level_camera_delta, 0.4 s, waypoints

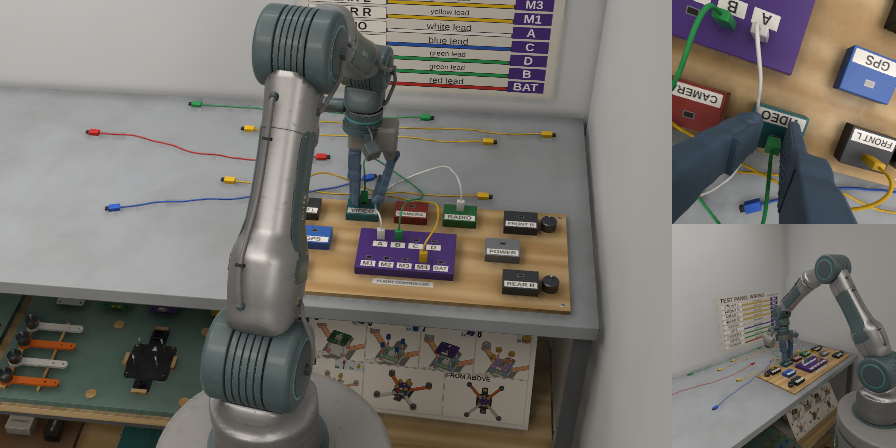R 11 1135 1400, -6 99 -12, -99 -4 11, 21. Base. Camera 1964, -2 65 76, 100 3 0

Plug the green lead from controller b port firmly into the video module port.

R500500500500500500479 B500500500
